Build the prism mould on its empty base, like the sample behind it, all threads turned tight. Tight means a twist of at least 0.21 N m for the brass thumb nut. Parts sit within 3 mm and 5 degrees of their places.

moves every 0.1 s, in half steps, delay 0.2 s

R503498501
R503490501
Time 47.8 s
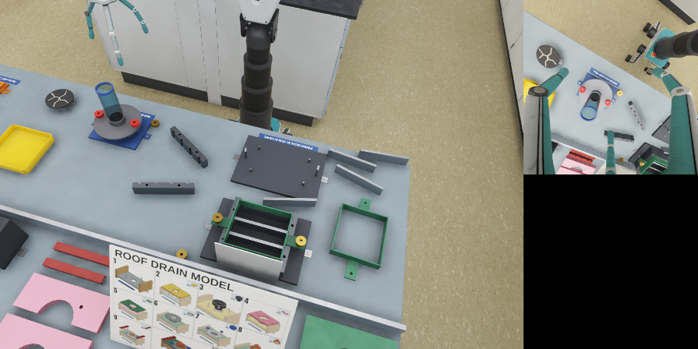C555 R394681495500600500596500473175t500404700i583548700m417548700e368599579

R504480502
R504466502
R504458502
R503462501
R503472501
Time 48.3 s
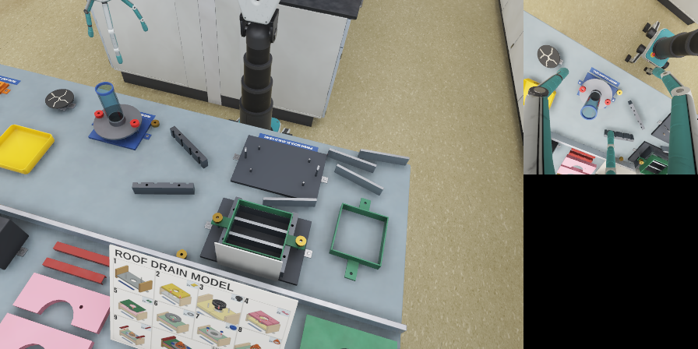C555 R394679495500600500596500473175t500404700i583548700m417548700e368598580

R503484501
hold
hold
hold
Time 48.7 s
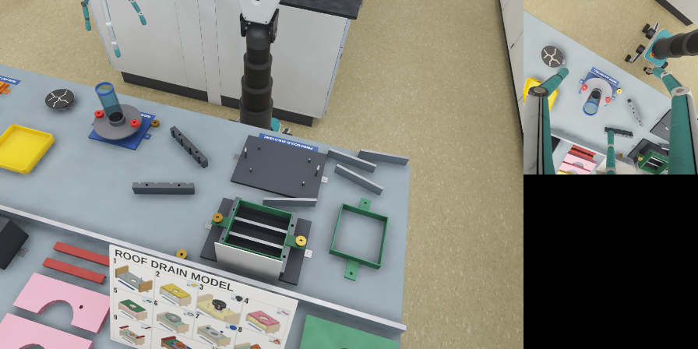C555 R394674495500600500596500473175t500404700i583548700m417548700e369596580

hold
hold
R505496501
R507494503
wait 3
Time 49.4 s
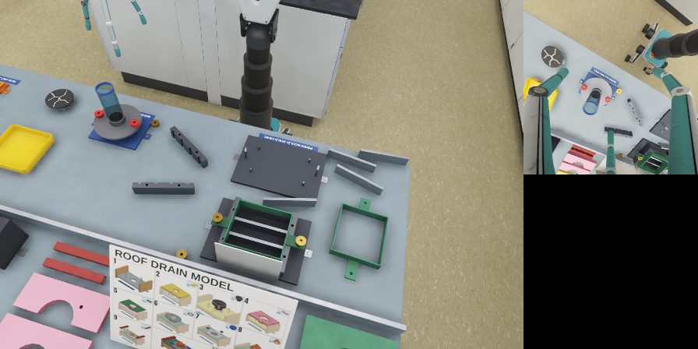C555 R394673495500600500596500473175t500404700i583548700m417548700e369596580

R504498500
R508498493t500506500i495497500m505497500
R512498486t500512500i490494500m510494500
R511498487t500512500i490494500m510494500
Rt500511500i491495500m509495500
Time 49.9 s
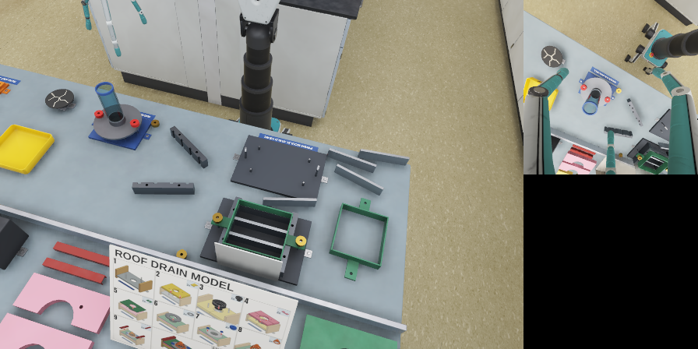C555 R395673495500600500596500473175t500405700i582547700m418547700e369595580

Rt500511500i490495500m510495500
Rt500511500i490495500m510495500
Rt500511500i491495500m509495500
Rt500511500i491494500m509494500
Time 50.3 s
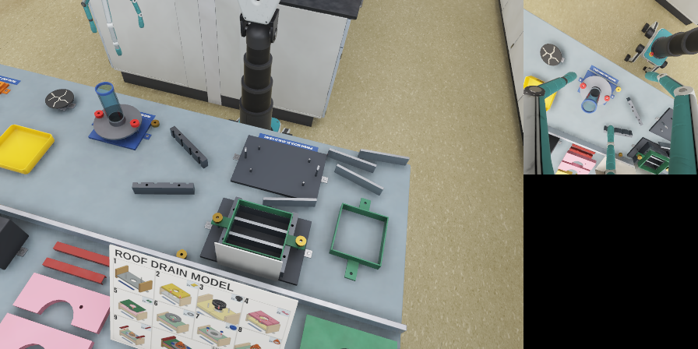C555 R396673493500600500596500473145t500422700i569540700m431540700e370593578

Rt500511500i491494500m509494500
R503496501t500511500i490494500m510494500
R504492500497500499500t500511500i490494500m510494500
R504488500496502498500t500511500i490494500m510494500
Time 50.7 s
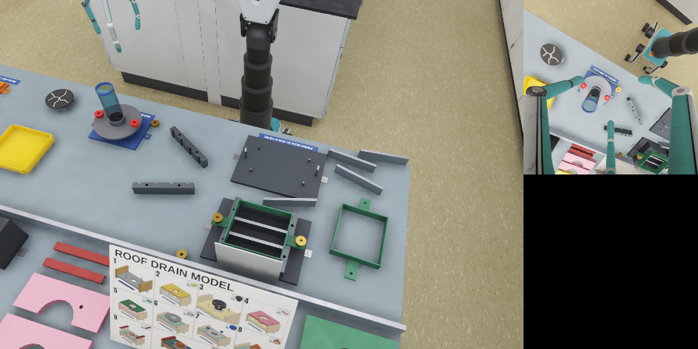C555 R396673493500600500596500473116t500436700i556532700m444532700e370594578

R503486501492504495500t500511500i490494500m510494500
R499484503492506495500t500512500i490494500m510494500
R496482500490506495500t500512500i490494500m510494500
R493482500489508493500t500512500i489494500m511494500e491530531
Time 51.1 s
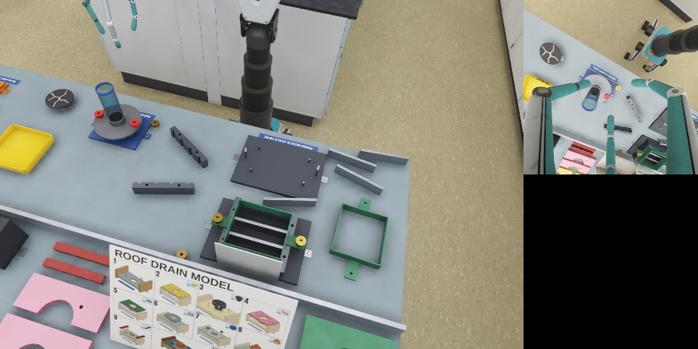C555 R396672492502600498596498472088t500451700i544525700m456525700e370595579

R492480498488508491500t500511500i489494500m511494500e490534537
R489480497485510490500t500506500i495498500m505498500e490540537
R491478496485510490500t500504500i495497500m505497500e487550536
R490476495482510490500t500509498i489494497m511494497e485558537
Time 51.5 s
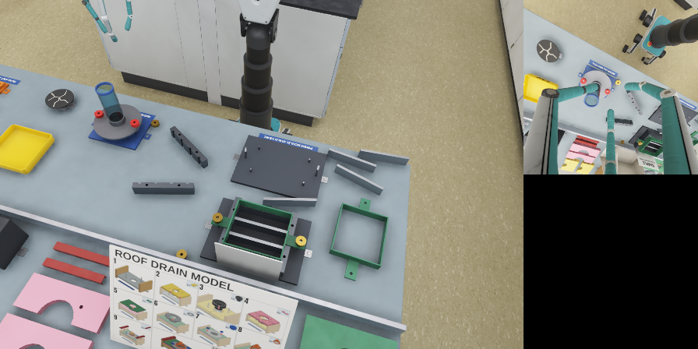C555 R394669492506599491595492468058t500466700i531518700m469518700e368599584

R492476491481510488500t500501500i498498500m502498500e485564533
R495474489480508486500e484570531
R501474486479508485500e485574525
R505472481478506483500e484580517
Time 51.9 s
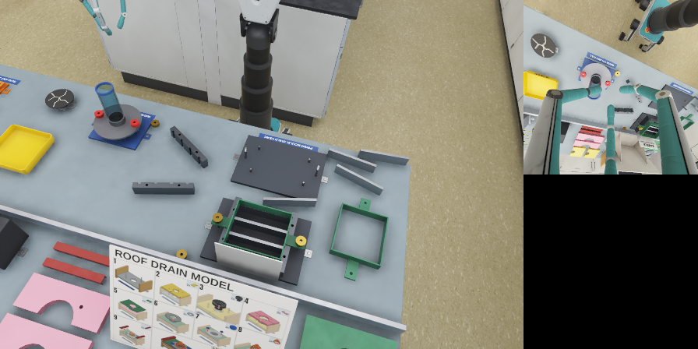C555 R392665490512597480592482464038t500474699i522513698m478513698e366607590

R509470476477504481500e484584505
R515468470477502481500e483590499
R520466464477500481500
R527462460477498481500e486586473
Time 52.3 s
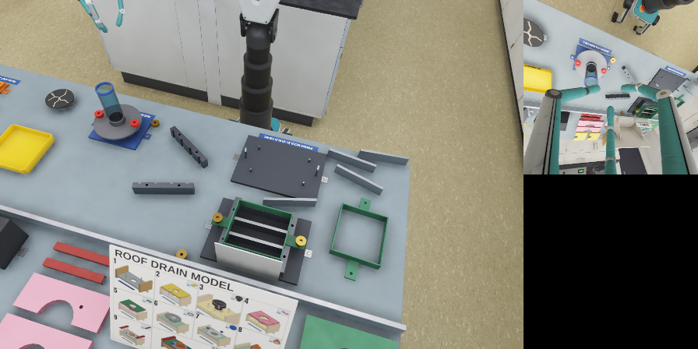C555 R393661486521592467587467464047t500470700i526515700m474515700e364619594

R534456456477496481500
R541450452477494481500
R549444449476492484500e486602419
R558442449477488486500e481622399
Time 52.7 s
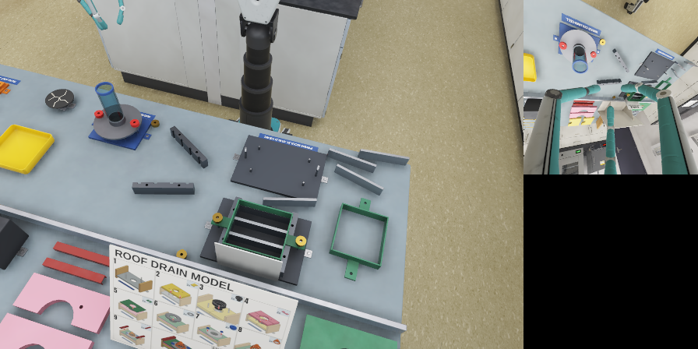C555 R397654479532583454583452471047t500470700i526515700m474515700e362631592

R569454437478480487500e481640360
R586482418487466494500e490592352
R599512417495456503500e500546357
R601542427502450511500e507520376
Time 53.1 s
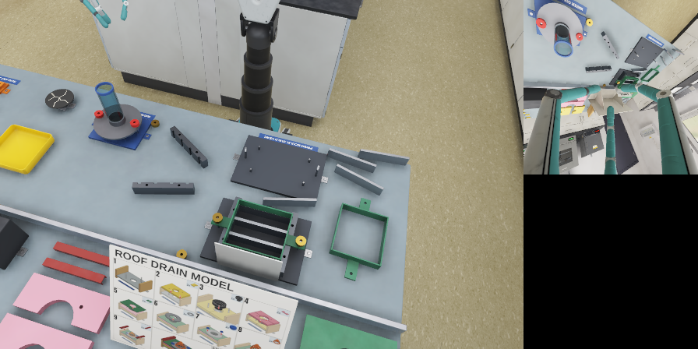C555 R404647472541574447579442480047t500470700i526515700m474515700e360642583

R598554441504452514500e512502392
R597552448504452519500e518494391
R596548454505452523500e522482393
R593544460505452527500e527472395
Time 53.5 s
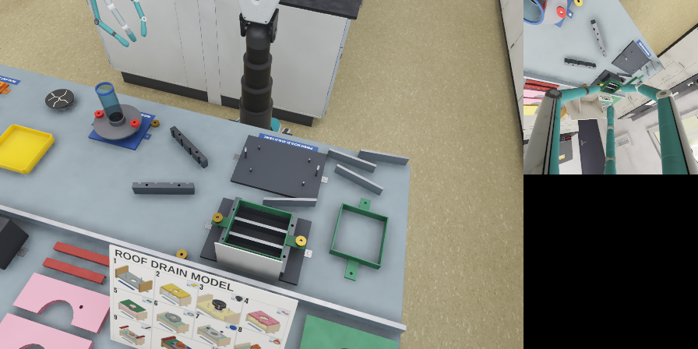C555 R421653459552576460583445504047t500470700i526515700m474515700e361648557

R588542468504454530500e529458405
R579538473504456533500e532450413
R568534477504460533500e534444421
R556528480505462535500
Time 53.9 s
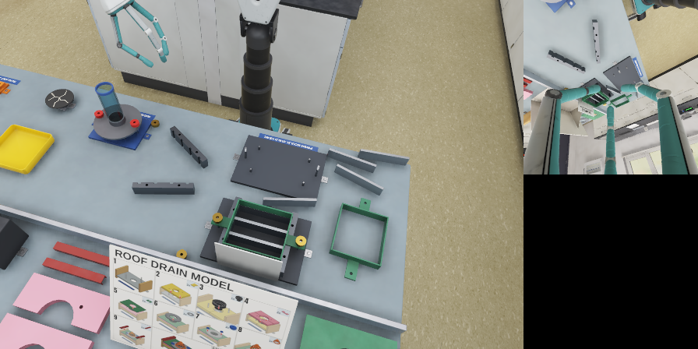C555 R437662452549584478586457528047t500470700i526515700m474515700e366643537

R545526485505466535500
R536522485505468535500
R526518489504472533500
R517512490503476531500e530410472
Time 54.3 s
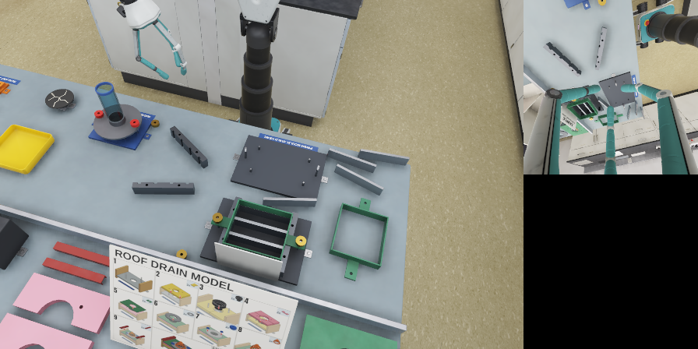C555 R447670449532595492584476549047t500470700i526515700m474515700e376634518

R509510492503480528500e526402484
R501504495502484527500e524412490
R500504496502486522500
R497504495502488520500e521468485
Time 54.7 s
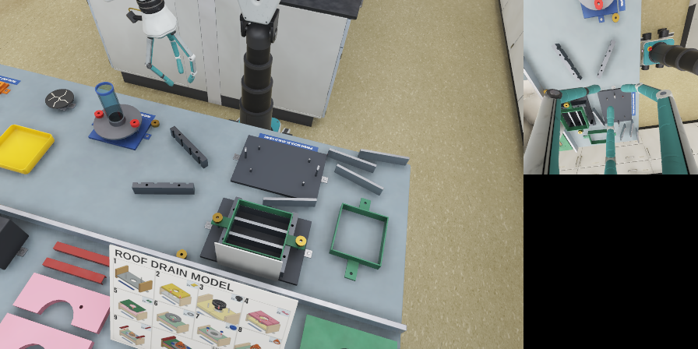C555 R449672447516599497579489560047t500470700i526515700m474515700e380623513

R498502497502490515500
R499498498501494513500e511476495
hold
hold
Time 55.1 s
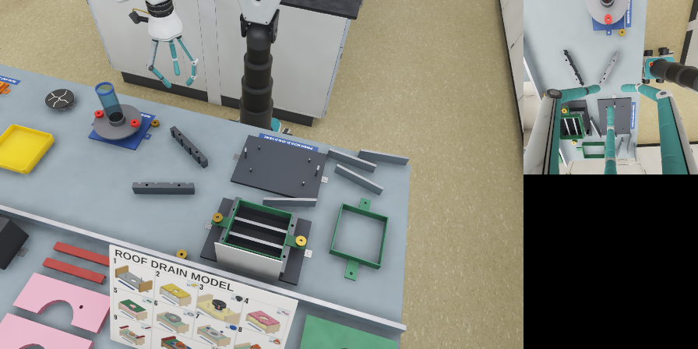C555 R447674446504600500575497566047t500470700i526515700m474515700e385615510

hold
R502512503
R502530503
R504562502
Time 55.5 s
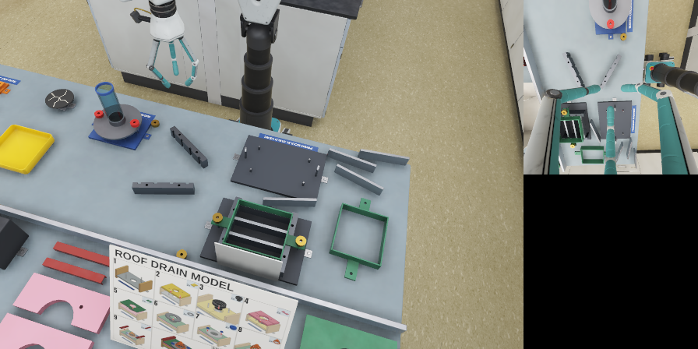C555 R447674446500600500574500567047t500470700i526515700m474515700e386613510

R503592501
R504622502
R505642504500498500500
R505652504e492564495
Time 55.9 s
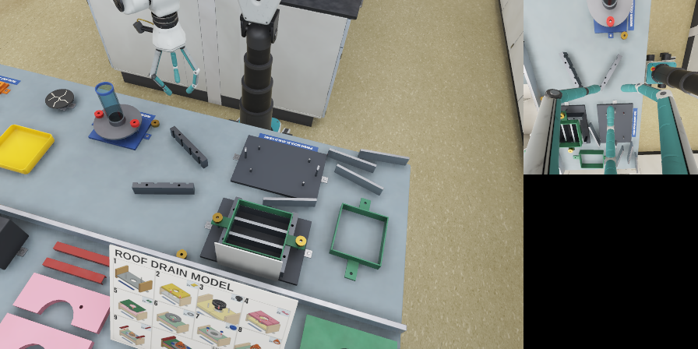C555 R447683446500600500574500567047t500470700i526515700m474515700e385618509

R505654504e494568494
R503646505498500501500
R503636505
R503610505
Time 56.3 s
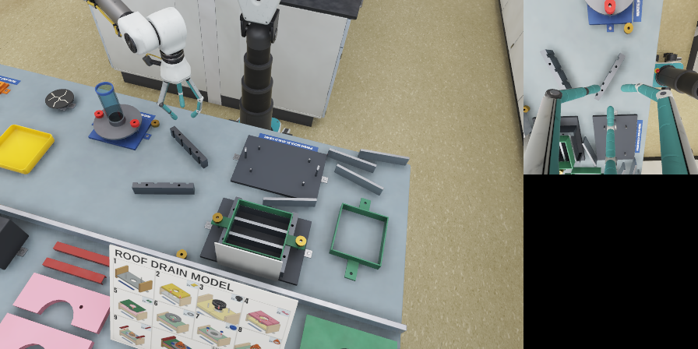C555 R447709446500600501573500568047t500470700i526515700m474515700e384629508

R504580502
R504548502
R504526502
R504510502
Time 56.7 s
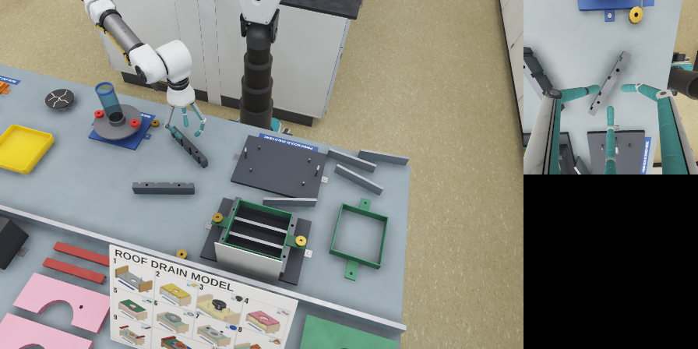C555 R447731447500600500574500568047t500470700i526515700m474515700e384639507

hold
hold
hold
hold
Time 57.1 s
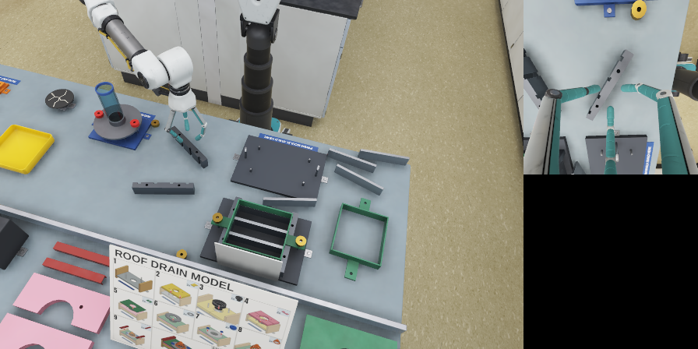C555 R447734447500600500574500568047t500470700i526515700m474515700e385641506

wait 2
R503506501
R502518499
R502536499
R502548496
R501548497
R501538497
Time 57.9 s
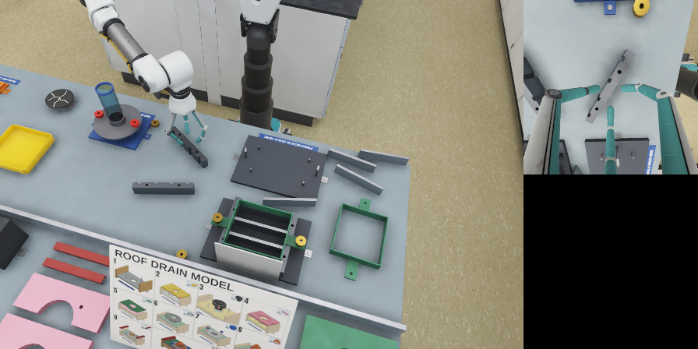C555 R447739447500600500574500568047t500470700i526515700m474515700e385643506

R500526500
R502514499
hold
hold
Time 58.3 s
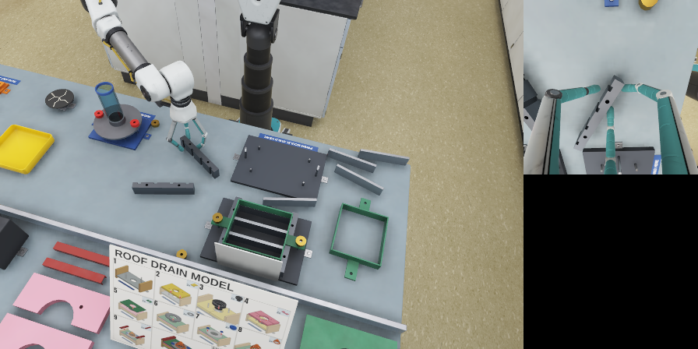C555 R447746446500600500574500568047t500470700i526515700m474515700e386647505

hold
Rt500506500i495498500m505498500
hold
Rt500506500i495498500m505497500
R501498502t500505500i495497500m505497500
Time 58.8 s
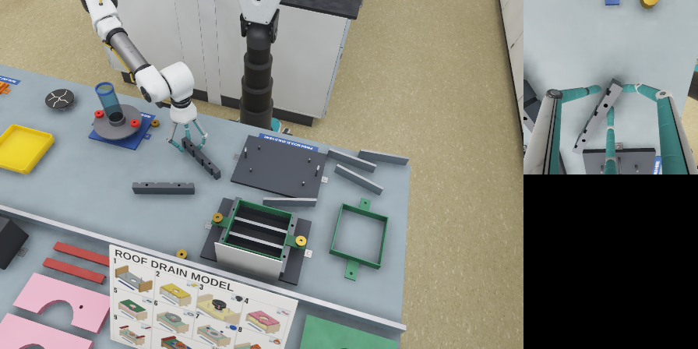C555 R447746446500600500574500568043t500473700i524514700m476514700e386647505

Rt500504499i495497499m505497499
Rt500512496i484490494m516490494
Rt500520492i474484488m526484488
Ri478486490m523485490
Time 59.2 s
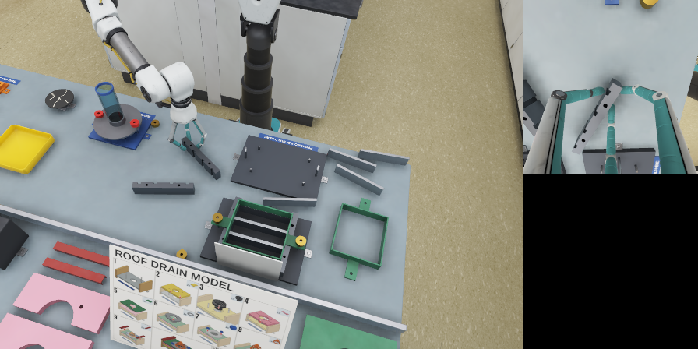C555 R447746446500600500574500568027t500481699i517511699m483511699e386647505

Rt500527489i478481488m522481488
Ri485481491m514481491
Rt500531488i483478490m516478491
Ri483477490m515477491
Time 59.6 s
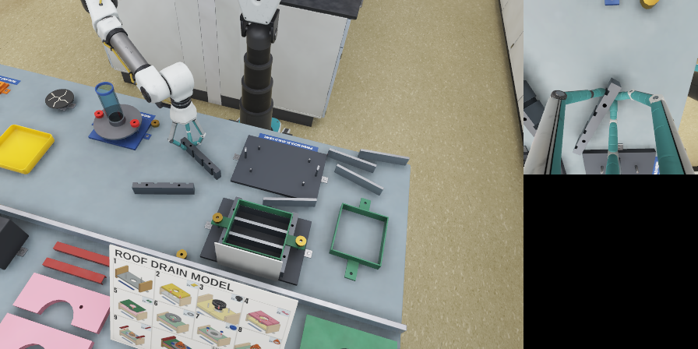C555 R447746446500600500574500568013t500482697i505509695m496509695e386647505

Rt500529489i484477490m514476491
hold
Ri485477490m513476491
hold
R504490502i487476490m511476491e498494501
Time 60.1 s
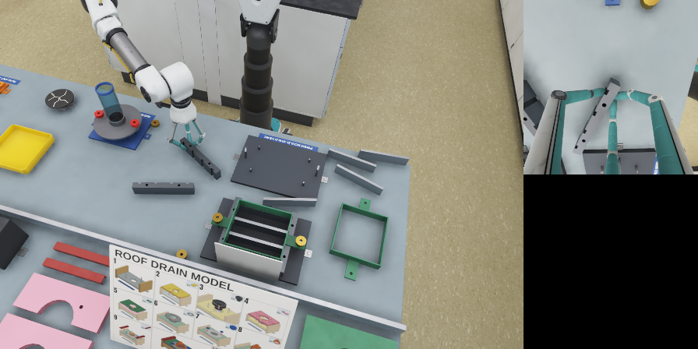C555 R447746446500600500574500568012t500481698i505508696m496508696e386647505

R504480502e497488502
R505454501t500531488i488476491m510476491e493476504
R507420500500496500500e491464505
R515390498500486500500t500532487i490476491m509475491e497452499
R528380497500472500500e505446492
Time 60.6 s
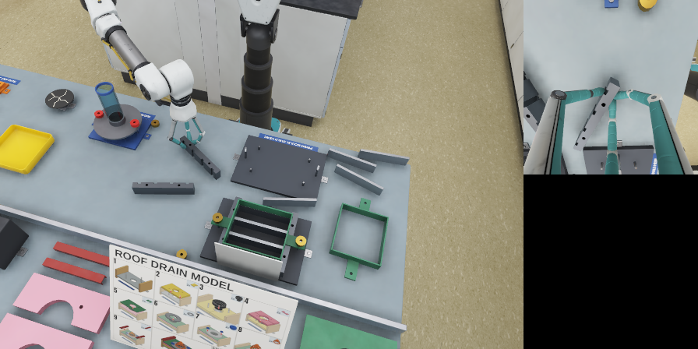C555 R447742446500600500573500568012t500480698i505507696m495507696e386645505

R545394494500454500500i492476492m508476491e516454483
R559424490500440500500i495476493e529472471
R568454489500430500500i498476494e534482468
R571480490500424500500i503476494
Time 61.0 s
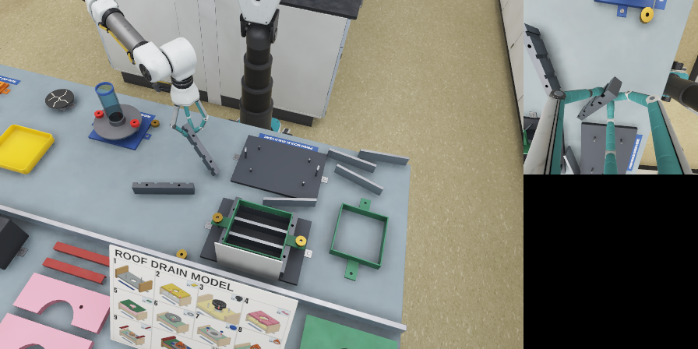C555 R452724445500600500559500581012t500478699i501506695m491504697e387637504

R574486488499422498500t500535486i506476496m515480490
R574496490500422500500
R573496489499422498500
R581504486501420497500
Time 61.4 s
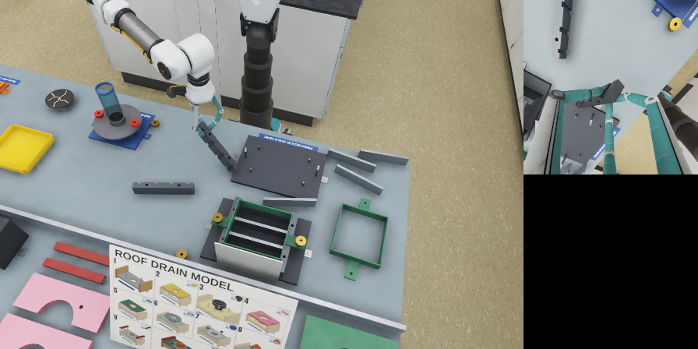C555 R463720443499600501517500598013t500478698i499507694m490503697e394634497

R587510485502418496500t500533489i481480487m526485485
R588516487504416500500
R584520489505416501500
R580522489505418501500
